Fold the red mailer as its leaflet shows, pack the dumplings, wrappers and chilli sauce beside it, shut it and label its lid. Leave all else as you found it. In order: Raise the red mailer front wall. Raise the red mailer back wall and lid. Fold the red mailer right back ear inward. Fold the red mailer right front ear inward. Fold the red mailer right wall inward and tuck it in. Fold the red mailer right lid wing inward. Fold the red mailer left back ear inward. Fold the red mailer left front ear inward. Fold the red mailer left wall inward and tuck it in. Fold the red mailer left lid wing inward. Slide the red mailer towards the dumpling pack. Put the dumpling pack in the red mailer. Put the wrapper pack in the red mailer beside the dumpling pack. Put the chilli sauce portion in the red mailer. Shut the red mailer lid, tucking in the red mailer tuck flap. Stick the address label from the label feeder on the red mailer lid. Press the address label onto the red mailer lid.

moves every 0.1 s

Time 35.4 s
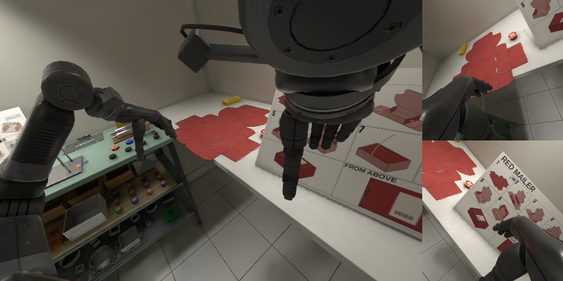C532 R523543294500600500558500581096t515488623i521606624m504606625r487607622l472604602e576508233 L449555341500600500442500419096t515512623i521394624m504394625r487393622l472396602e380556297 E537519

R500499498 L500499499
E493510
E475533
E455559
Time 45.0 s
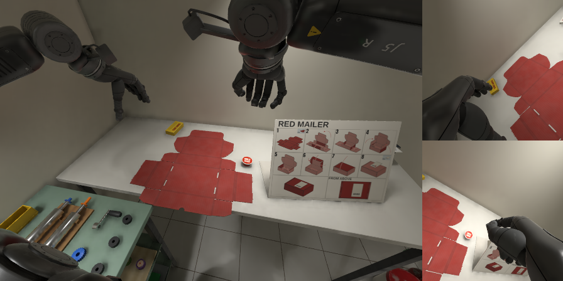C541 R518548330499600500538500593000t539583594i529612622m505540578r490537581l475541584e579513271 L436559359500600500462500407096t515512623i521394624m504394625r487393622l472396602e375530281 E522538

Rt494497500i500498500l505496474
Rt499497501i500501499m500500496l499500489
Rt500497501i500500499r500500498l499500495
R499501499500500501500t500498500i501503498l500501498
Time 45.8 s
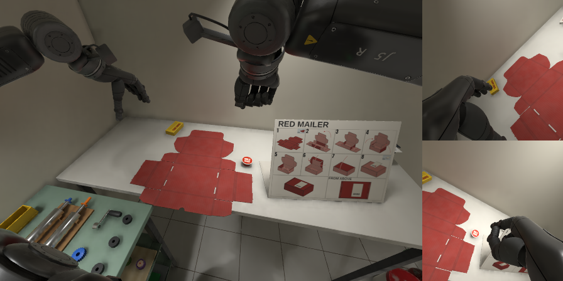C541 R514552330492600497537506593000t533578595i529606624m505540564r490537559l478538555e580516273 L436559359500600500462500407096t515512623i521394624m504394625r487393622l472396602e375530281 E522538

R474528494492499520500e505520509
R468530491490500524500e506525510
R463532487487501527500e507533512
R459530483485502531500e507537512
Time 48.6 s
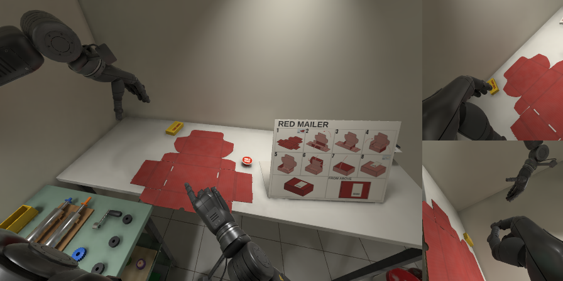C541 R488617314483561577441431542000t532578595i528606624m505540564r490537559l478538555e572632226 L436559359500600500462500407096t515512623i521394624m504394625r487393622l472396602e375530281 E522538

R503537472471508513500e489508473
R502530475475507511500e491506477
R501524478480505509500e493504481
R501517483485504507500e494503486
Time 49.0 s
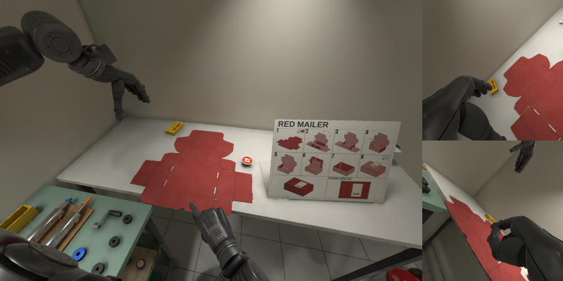C541 R488631303478581554457442569000t532578595i528606624m505540564r490537559l478538555e569635216 L436559359500600500462500407096t515512623i521394624m504394625r487393622l472396602e375530281 E522538

R501511488490503504500e496502491
R501505494495501502500
hold
hold
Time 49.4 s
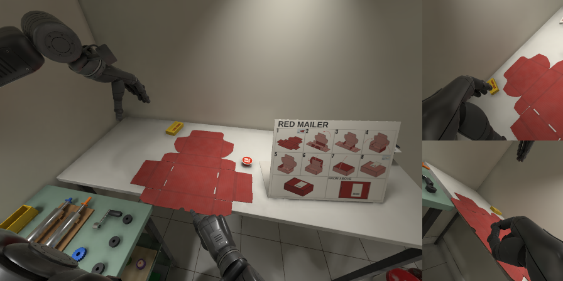C541 R488634299475585547461447575000t532578595i528606624m505540564r490537559l478538555e569635214 L436559359500600500462500407096t515512623i521394624m504394625r487393622l472396602e375530281 E522538

hold
hold
hold
R502499501
hold
R502499501
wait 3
Li498500500m500512501r500507501l500501500
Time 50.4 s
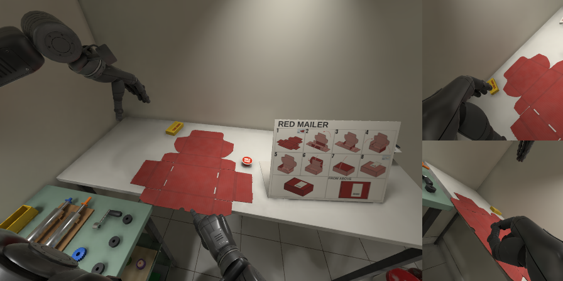C541 R489634299476585547461447575000t532578595i528606624m505540564r490537559l478538555e569635214 L436559359500600500462500407096t515512623i521394624m504394625r487393622l472396602e375530281 E522538

Li496500500m500543488r500533498l502518507
Li495500500m501558464r502561474l505549500
Lm502541455r502553453l507561474
Li498500500m502517467r504527453l505541452
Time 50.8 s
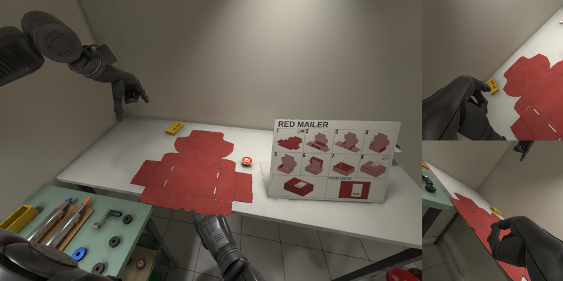C541 R489634299476585547461447575000t532578595i528606624m505540564r490537559l478538555e569635214 L436559359500600500462500407073t515512623i516396624m505452591r489455595l476448600e375530281 E522538

Lm501504487l503514463
Lm500502493r500501492l500500483
Lr500500495
L501500501m500500497l500499497
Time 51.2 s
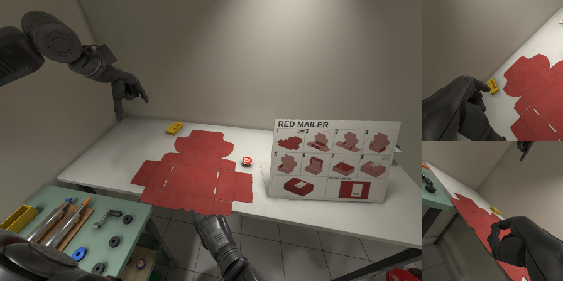C541 R489634299476585547461447575000t532578595i528606624m505540564r490537559l478538555e569635214 L436559359500600500462500407072t515512623i515394624m506457575r490460569l478462562e375530281 E522538

L500504501500502501500r500500498
L498511502500505501500r500500499
L497520502500510502500
L496530503500514503500
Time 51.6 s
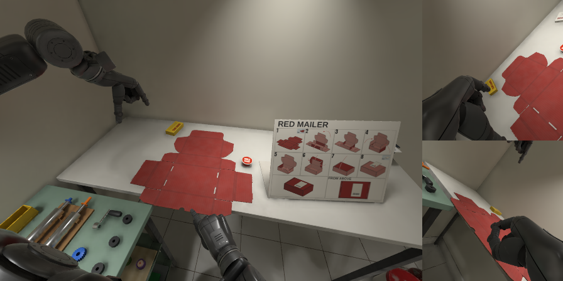C541 R489634299476585547461447575000t532578595i528606624m505540564r490537559l478538555e569635214 L434563359499600500457499410072t515512623i515394624m506456574r490460566l478461560e374535282 E522538

L497540504500519504500
L500548503501523505500
L504554502502526505500
L511559501503530504500e503555508
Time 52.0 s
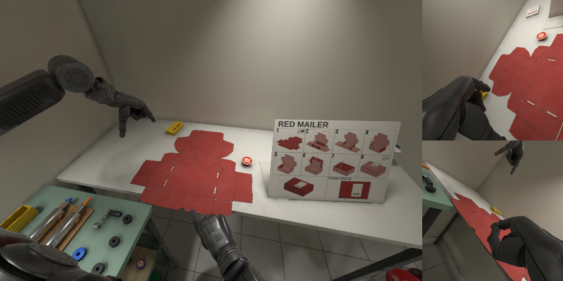C541 R489634299476585547461447575000t532578595i528606624m505540564r490537559l478538555e569635214 L434581360493600502433497426072t515512623i515394624m506456574r490460566l478461560e372551285 E522538

L519562500505533503500e506557508
L527561498507534502500e512558510
L534559495508534501500e516559509
L540553493510534500500e520556508
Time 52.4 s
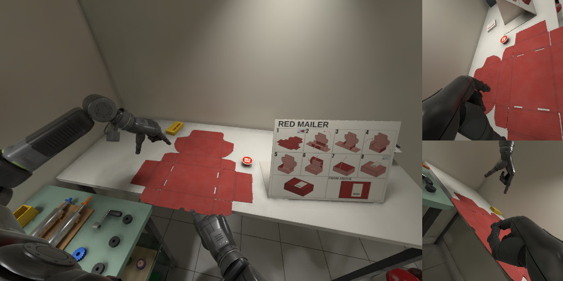C541 R489634299476585547461447575000t532578595i528606624m505540564r490537559l478538555e569635214 L442604360494599513407499462072t515512623i515394624m506456574r490460566l478461560e376573288 E522538

L543547492511533499500e522550507
L544541491511530498500e523544506
L542532491510526498500e521536505
L536524491509521498500e519529503
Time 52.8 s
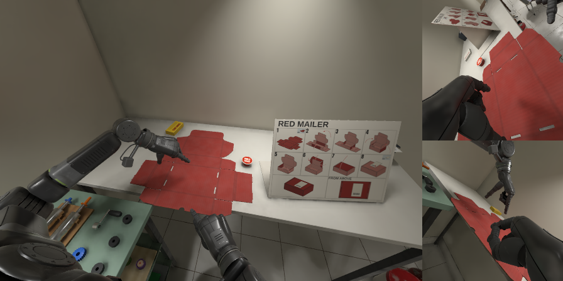C541 R489634299476585547461447575000t532578595i528606624m505540564r490537559l478538555e569635214 L459621357504596527400504502072t515512623i515394624m506456574r490460566l478461560e385591291 E522538

L528516493507515498500
L519509495505510498500
L510504498
hold
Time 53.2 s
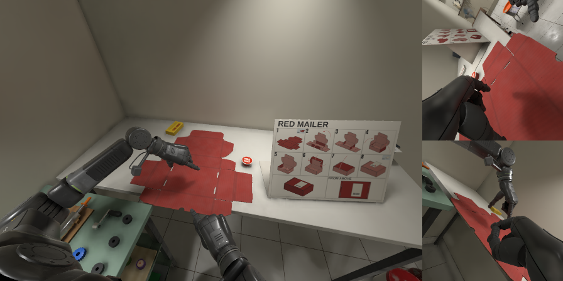C541 R488634299476585547461447575000t532578595i528606624m505540564r490537559l478538555e569635214 L467626355511594533402505518072t515512623i515394624m506456574r490460566l478461560e389597291 E522538

L501500500
L501499500500500500500
hold
L501499500
hold
hold
L502499500
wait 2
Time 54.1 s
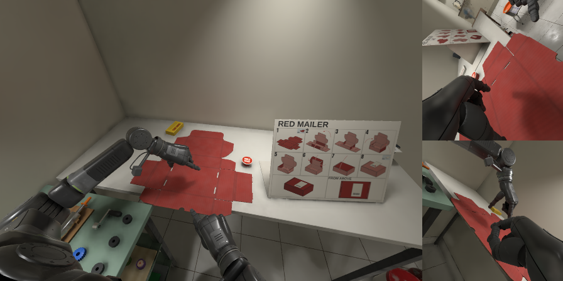C541 R489634299476585547461447575000t532578595i528606624m505540564r490537559l478538555e569635214 L468626355511594533402505518072t515512623i515394624m506456574r490460566l478461560e389597291 E522538

hold
R500507500501501501500 L501500500
R499515500502502501500 L501502501t500492502i500508502m500500499r500500499l501500499
R498520499502503501500 L501503501500500501500t500498501i500502501m501500500r500499500l501500500
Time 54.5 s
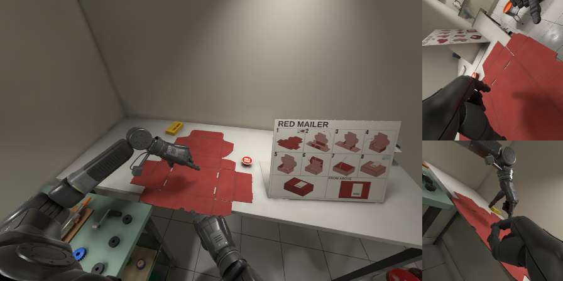C541 R488636299475584548462446575000t532578595i528606624m505540564r490537559l478538555e568635212 L468626355511594533402505518069t515510624i515397625m506456574r490460566l479461560e389597291 E522538

R498520499502503501500 L501503501t500496501i500505501m500500501r500500501
R498520499503502502500 L501503501500500501500t500497501i500504501m500500501r500500501
R498520499503502502500 L502504501500500501500t500487503i500514503m500500498r500500498l500500498
R499520500503503501500 L502503501t500496500i500504500m500500499r500500499l500500499
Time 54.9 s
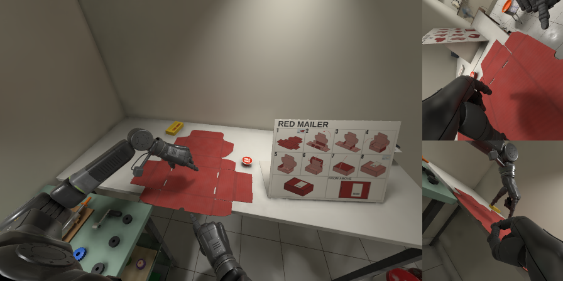C541 R487644299476582552465443574000t532578595i528606624m505540564r490537559l478538555e565636205 L468628356510594533402504518058t515504625i515405627m506456574r490460566l479461559e390598292 E522538

R498520500502503501500 L502503501500500501500t500498499l500500501
R498520501502503501500 L501503502t500503498i500497498m500500501r500500501l500500501
R497518501502504501500e483500486 L501503502t500500499i500501499
R498511502e494500497 Li500502500
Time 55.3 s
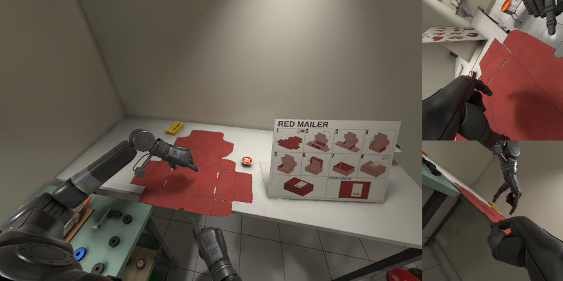C541 R486652299477580555469440574000t532578595i528606624m505540564r490537559l478538555e559636198 L468629356509594533402503518055t515502624i515407625m506456574r490460566l479461560e390598292 E522538

Re509500510 Lt500487501i500512501m500500498r500500498l500500498
Re520500520 L502500500500500501500t500498500i499500500m499500500r500500501l501500500
R502501500e521499522 L502500500t500495500i500505500m499500500r499500500
R500506502501502501500e507500512 L502501501t500502499i500497499m500500501r500500501l500500501
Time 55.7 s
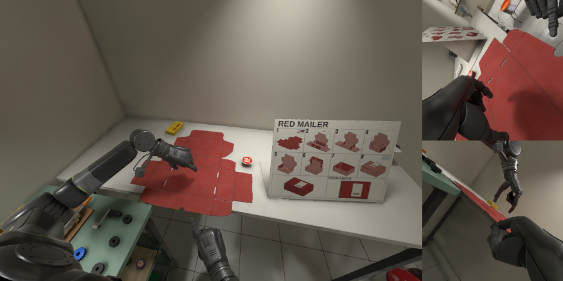C541 R486653299478580556470440574000t532578595i528606624m505540564r490537559l478538555e564636204 L468629356508594533402502518047t516496625i515412626m506456574r490460566l479461559e391598292 E522538

R498512504501505501500e494501503 L501502501t500495500i501505500
R496510503e490501500 L501503501t500481499i501518499m501500498r500499498l500500498
Re495500500 L501503501500500501500t500497500i500503500m500500501r500499500l501500500
L502504501t500496500i500502500m500500501r500501500
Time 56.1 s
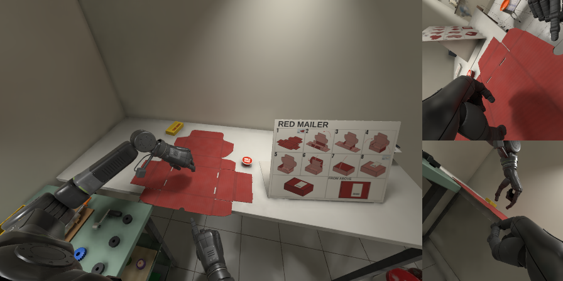C541 R485657301480579558474439575000t532578595i528606624m505540564r490537559l478538555e562637205 L468631357508594534402502518029t515484625i516424625m506456573r490459565l479461559e391599292 E522538

R502500500 L502504501t499503500i499496500r500501501l500500501
L502504501500500501500
L501505501t500499500i500502500
L501506501501500501500t500497500i500504500
